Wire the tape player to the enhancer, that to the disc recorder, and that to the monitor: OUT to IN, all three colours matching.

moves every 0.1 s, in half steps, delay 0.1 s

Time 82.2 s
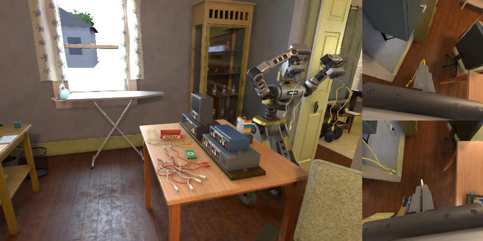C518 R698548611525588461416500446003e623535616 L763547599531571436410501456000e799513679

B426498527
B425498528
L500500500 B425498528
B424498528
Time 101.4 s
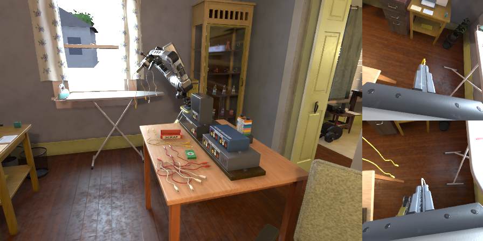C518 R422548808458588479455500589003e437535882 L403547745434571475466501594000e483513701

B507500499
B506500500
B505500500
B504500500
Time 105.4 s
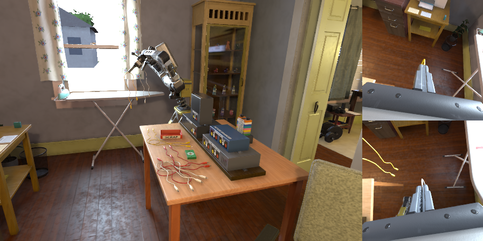C518 R406548804458588479456500590003e422535878 L386547741433571476467501594000e465513697

B504500500
B504500500
B504500500
B504500499
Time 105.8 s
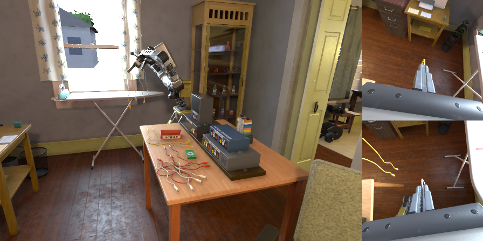C518 R404548803458588479456500590003e420535878 L384547741433571476467501594000e464513696

B503500499
B502500500
B502500500
B502500500
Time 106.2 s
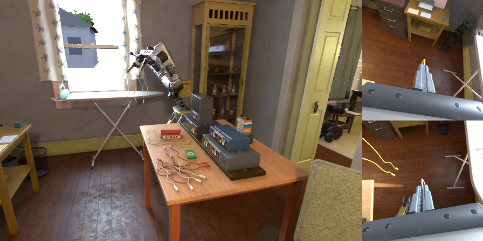C518 R403548803458588479456500590003e419535877 L383547740433571476467501594000e462513696

B502500500
B502500500
hold
hold
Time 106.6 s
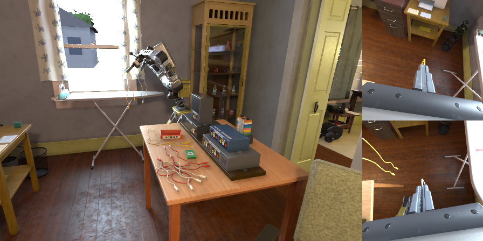C518 R402548803458588479456500590003e418535877 L382547740433571476467501594000e461513695

hold
B504500500
B513500499
B525500498
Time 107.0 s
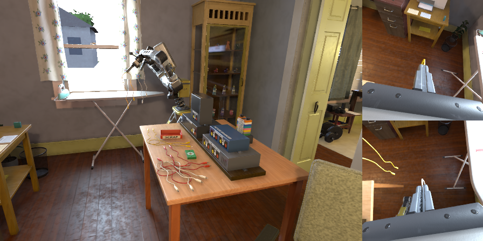C518 R401548803458588479456500590003e416535877 L380547740433570476467501594000e459513695

B537500497
B548500496
B556500495
B562500494
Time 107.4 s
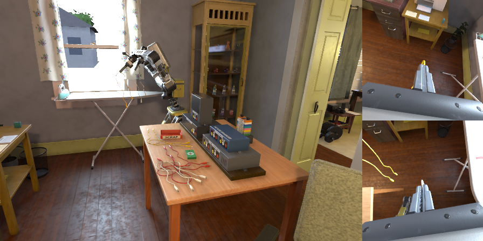C518 R385548799458588480457500590003e405535874 L364547737433570477468501595000e446513692

B565500494
B566500495
B564499495
B560499495
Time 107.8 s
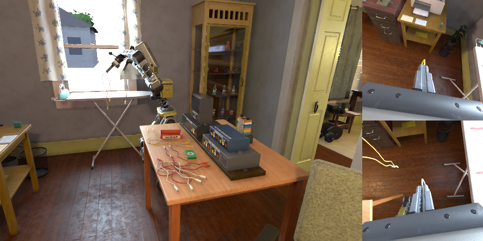C518 R358548793458588480459500591003e380535868 L337547731433571478470501595000e418513685

B553500495
B544500496
B533500497
B521500499
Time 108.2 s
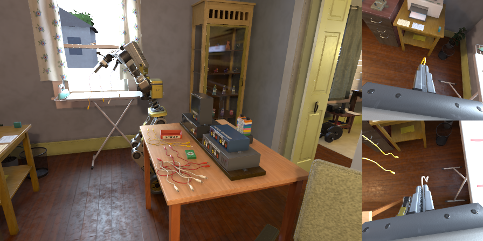C518 R338548789457588481460500592003e359535863 L315547727433571479471501596000e395513680

B510500500
B509500508
B520500524
B536501543
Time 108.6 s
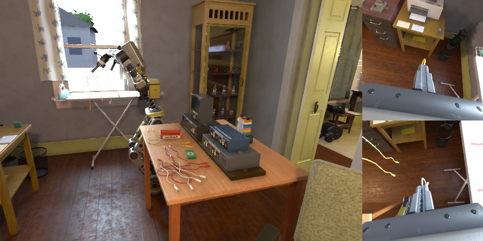C518 R331548785457588480457500590003e347535859 L310546723433570477468501595000e388513677

R491502495 L491504493 B549503557
R495502494 B556504563
B556503564
R500500498500498500500 B550502558
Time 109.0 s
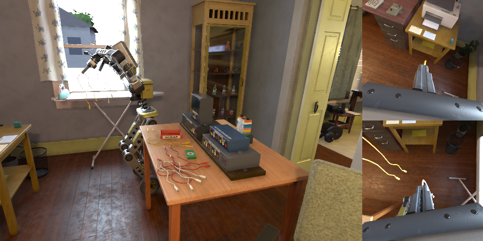C518 R307548761462588473442500581003e310534837 L297547696438571466452501588000e383513665

B539502545
B524501528
R505498506
L505496508 B500500502
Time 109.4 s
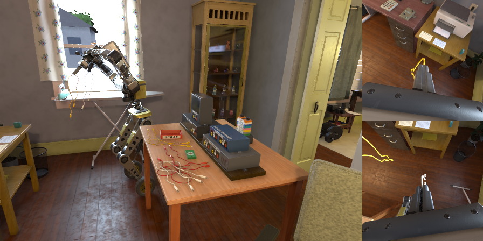C518 R296548746465589469434500575003e293535823 L292547680442571460444501583000e381513659

B500500500
R500500500500502500500 B502500503
B504500504
B505500506
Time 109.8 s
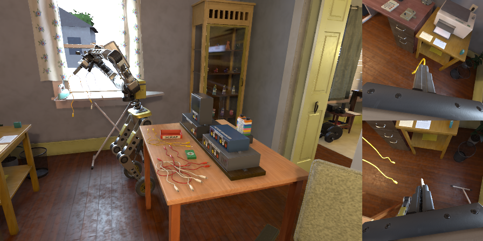C518 R296548747465588469434500575003e292535823 L293547681442571460443501582000e381513659

R502498500 B507500507
B507500508
B508500509
L500500500 B508500510
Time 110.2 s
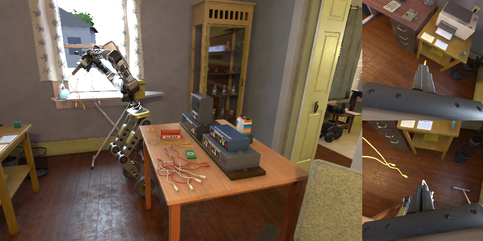C518 R294548743466588468433500574003e289535819 L292547677443571458442501581000e381513657

B509500510
B510500511
B510500511
B510500512
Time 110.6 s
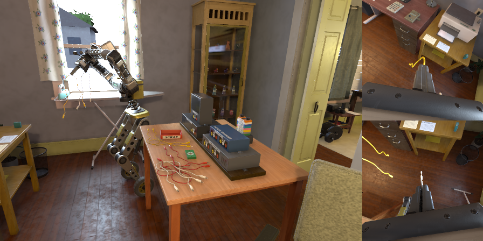C518 R291548738467588467430500572003e284535814 L291547672444571457439501579000e381513655

B510500512
B511500513
B511500513
B511500513
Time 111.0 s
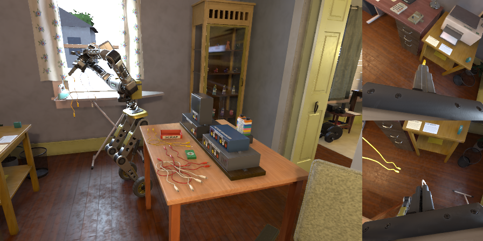C518 R287548732468588466428500569003e277535808 L290547667446571454436501577000e380513653

R500500500 B511500512
B511500512
B510501512
B510501512
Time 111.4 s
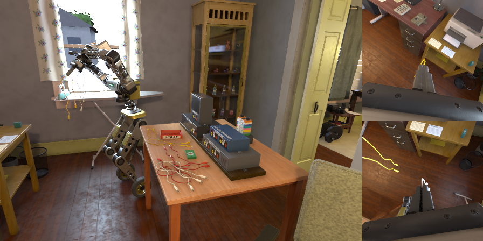C518 R284548726469588465425500566003e271535802 L289547661447571453434501575000e380513650

B509500511
B509500510
B508500509
B507500508
